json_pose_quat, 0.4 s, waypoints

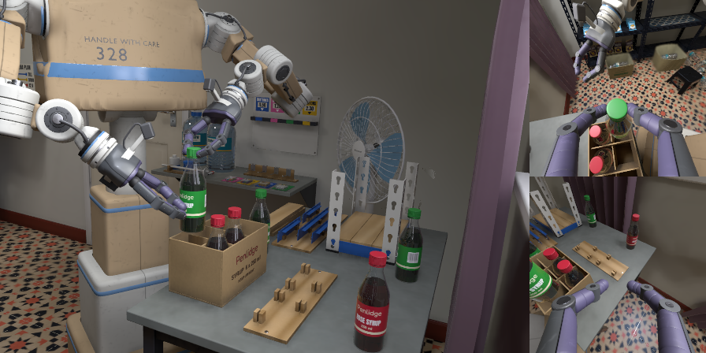R 543 -80 242, 33 71 -62, 91 -42 -1, 26, tips 0 -22 146, 0 21 146. L 396 19 315, 27 -72 -65, -94 -34 -1, 22, tips 0 19 145, 0 -20 146. Base. Camera 1225 -375 471, -80 56 -22, 56 83 5
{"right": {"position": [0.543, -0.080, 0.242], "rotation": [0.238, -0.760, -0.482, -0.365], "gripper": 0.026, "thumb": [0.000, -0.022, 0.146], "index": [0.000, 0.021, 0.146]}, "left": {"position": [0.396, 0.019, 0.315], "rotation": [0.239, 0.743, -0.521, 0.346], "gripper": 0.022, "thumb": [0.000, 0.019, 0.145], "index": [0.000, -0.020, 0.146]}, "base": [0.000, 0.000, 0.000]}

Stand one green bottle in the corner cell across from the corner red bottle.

{"left": {"position": [0.394, 0.018, 0.247], "rotation": [0.243, 0.742, -0.523, 0.342], "gripper": 0.008, "thumb": [0.000, -0.001, 0.136], "index": [0.000, 0.010, 0.131]}}
